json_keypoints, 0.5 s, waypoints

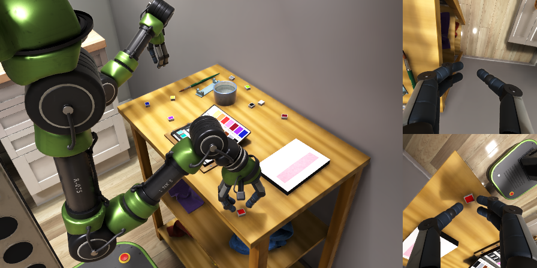R 369 -336 38, 0 0 -100, -79 61 0, 24, tips 0 -21 146, 12 21 147, -12 20 147. L 582 382 62, -1 0 -100, 0 100 0, 25, tips 0 22 145, 12 -20 146, -12 -20 146. Base. Camera -32 -770 771, 43 63 -65, 79 -61 -6
{"right": {"points": [368.8, -335.7, 158.3, 386.5, -349.3, 38.3, 351.2, -322.2, 38.3], "thumb": [0.0, -21.1, 145.8], "index": [11.5, 20.6, 146.6], "middle": [-11.5, 20.3, 146.7]}, "left": {"points": [582.5, 381.5, 182.3, 581.9, 403.9, 62.4, 582.0, 359.3, 62.3], "thumb": [0.0, 21.7, 145.4], "index": [11.5, -20.0, 146.3], "middle": [-11.5, -20.0, 146.3]}, "base": [0.0, 0.0, 0.000]}

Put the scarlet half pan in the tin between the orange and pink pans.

{"right": {"points": [368.6, -335.9, 149.6, 386.5, -349.6, 29.7, 350.8, -322.2, 29.6], "thumb": [0.0, -20.7, 145.8], "index": [11.5, 20.7, 146.5], "middle": [-11.5, 20.2, 146.8]}, "left": {"points": [582.6, 381.6, 182.2, 581.9, 403.9, 62.2, 582.1, 359.3, 62.2], "thumb": [0.0, 21.8, 145.0], "index": [11.5, -20.1, 146.4], "middle": [-11.5, -20.1, 146.4]}, "base": [0.1, -0.1, 0.000]}
